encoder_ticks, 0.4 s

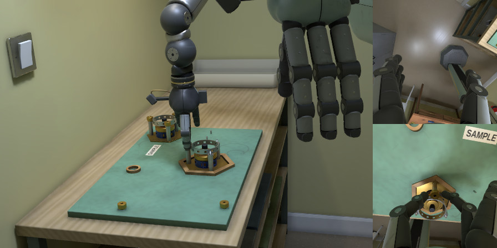R joints 94 51 -123 107 -61 -6 -118, 462 -299 83, -1 -1 -100, -14 -99 1, 26, tips 0 -22 145, 23 103 129, 0 21 147, -23 103 129. L joints 0 130 4 126 -66 33 -135, 380 412 382, 0 0 -100, 0 -100 0, 126, tips 0 76 145, 23 -74 147, 0 -74 147, -23 -74 147. Torso joints 859. Base. Camera 543 924 540, -6 -95 -32, -99 9 -6
3120,2628,648,3266,1353,1984,702,26,0,-22,145,23,103,129,0,21,147,-23,103,129,2048,3531,2090,3485,1301,2428,514,126,0,76,145,23,-74,147,0,-74,147,-23,-74,147,859,0,0,2048

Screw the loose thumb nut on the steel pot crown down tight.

3120,2629,648,3267,1353,1983,702,15,0,-17,145,23,103,128,0,15,147,-23,102,130,2048,3531,2090,3486,1301,2428,514,126,0,76,145,23,-74,147,0,-74,147,-23,-74,147,859,0,0,2048
